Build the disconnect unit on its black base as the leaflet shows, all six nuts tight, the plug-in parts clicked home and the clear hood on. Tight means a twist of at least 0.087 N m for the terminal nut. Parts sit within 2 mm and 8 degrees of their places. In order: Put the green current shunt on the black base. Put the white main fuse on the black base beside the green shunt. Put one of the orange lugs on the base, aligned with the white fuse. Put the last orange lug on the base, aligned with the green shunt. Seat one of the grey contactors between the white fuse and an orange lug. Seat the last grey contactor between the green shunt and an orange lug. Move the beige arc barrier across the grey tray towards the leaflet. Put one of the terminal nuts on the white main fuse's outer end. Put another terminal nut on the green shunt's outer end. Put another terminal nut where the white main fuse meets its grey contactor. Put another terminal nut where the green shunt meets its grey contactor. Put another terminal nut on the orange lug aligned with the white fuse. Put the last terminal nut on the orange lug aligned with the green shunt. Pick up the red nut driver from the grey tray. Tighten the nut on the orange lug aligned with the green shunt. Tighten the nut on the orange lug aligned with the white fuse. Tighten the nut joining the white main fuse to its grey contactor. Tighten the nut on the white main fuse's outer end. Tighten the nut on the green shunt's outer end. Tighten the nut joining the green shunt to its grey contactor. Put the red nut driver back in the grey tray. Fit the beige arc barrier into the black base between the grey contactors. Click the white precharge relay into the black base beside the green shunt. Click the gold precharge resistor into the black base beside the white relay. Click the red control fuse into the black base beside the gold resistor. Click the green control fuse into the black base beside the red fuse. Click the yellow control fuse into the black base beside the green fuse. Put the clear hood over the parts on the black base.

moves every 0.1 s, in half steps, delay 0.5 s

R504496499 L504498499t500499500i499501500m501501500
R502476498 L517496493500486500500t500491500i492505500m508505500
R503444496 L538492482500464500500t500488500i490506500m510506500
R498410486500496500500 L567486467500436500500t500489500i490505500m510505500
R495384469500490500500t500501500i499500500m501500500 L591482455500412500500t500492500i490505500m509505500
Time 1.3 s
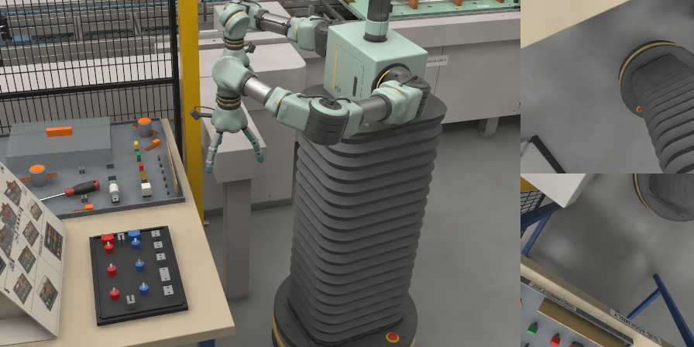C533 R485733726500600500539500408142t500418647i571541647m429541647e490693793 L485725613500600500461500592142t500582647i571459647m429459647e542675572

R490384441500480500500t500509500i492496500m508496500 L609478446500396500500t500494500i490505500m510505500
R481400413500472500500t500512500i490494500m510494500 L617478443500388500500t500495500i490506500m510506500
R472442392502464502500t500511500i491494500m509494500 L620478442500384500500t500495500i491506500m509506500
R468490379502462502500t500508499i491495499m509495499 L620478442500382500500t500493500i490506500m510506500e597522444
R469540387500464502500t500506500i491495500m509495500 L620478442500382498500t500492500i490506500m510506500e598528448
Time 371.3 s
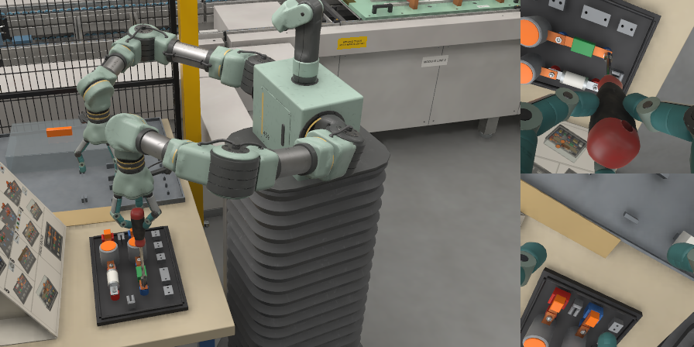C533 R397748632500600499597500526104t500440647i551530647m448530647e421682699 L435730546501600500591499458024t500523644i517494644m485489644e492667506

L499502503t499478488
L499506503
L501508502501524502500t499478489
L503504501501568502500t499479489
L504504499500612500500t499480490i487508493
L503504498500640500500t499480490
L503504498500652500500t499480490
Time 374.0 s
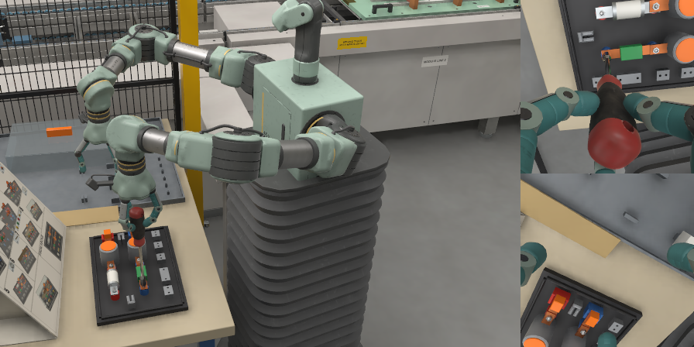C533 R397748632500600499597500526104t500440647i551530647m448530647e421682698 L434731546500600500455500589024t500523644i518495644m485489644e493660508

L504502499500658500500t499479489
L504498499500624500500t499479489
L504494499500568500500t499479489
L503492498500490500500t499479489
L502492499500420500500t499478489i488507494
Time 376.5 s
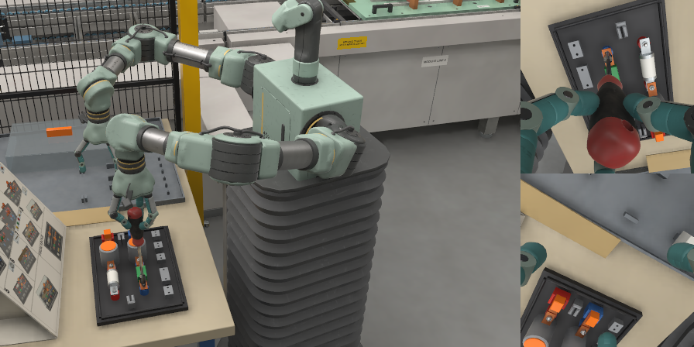C533 R397748632500600499597500526104t500440647i551530647m448530647e421682699 L434730546500600500428500430024t500523644i518495644m485489643e493661507

L503498498500334500500t499478489
L504498499500334500500t499478489
L504496499500362500500t499478489
L504498499500410500500t499478489
L503496501500456500500t499478489m517521486
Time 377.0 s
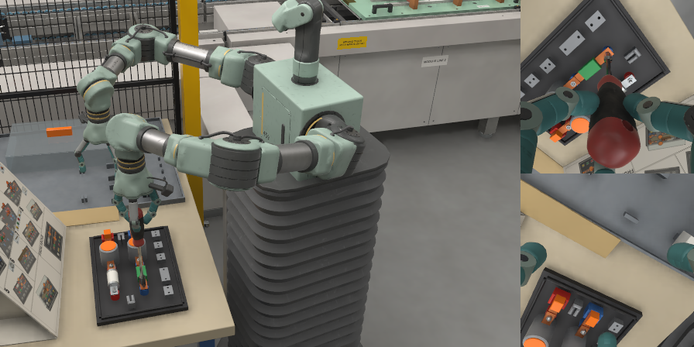C533 R397748632500600499597500526104t500440647i551530647m448530647e421682699 L434730546500600500531500405024t500523644i518495644m485489643e493664507

Lt499478489
Lt499478489
Lt499478489
Lt499478489
L503498501t499478489
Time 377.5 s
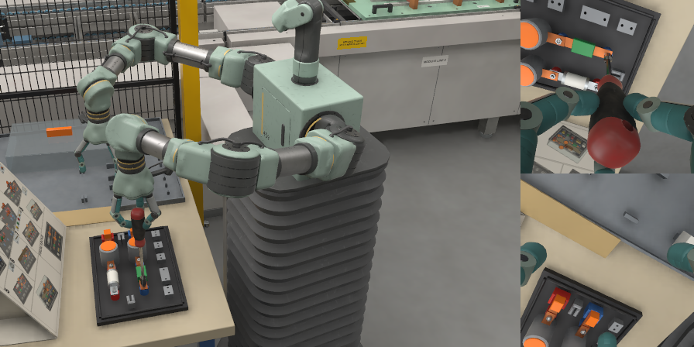C533 R397748632500600499597500526104t500440647i551530647m448530647e421682699 L435730546500600500591500459024t500523644i518495644m485489644e492666506

L501500502t499478489
L501506502t499478489
L501510502500508500500t499478489
L503508501500546500500t499478489
L504504499500592500500t499479489
L504504499500630500500t499479490
L503504498500648500500t499479489
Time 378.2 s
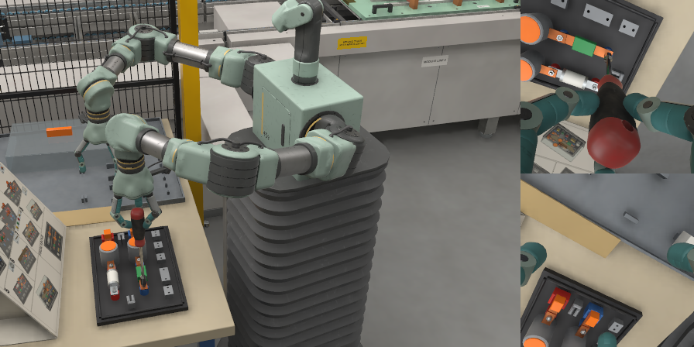C533 R397748632500600499597500526104t500440647i551530647m448530647e421682699 L434730546500600500592499460024t500523644i518495644m485489644e492666506

L503504498500656500500t499479489
L503504498500658500500t499479489
L503504498502658499500t499479489
L506502498502658499500t499479490i489507494
L505502497500656500500t499479490
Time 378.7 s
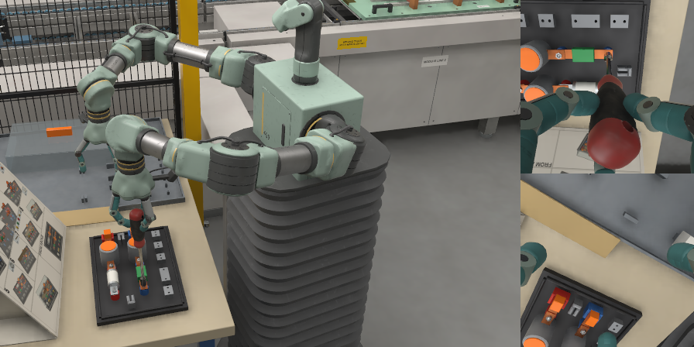C533 R397748632500600499597500526104t500440647i551530647m448530647e421682698 L434731547500600500556499417024t500523644i518495644m485489644e492665507

L505502497500658500500t499479490
L505504497500658500500t499479489
L505504497500658500500t499478489
L504502499500656500500t499478489
L504502499500656500500t499479489
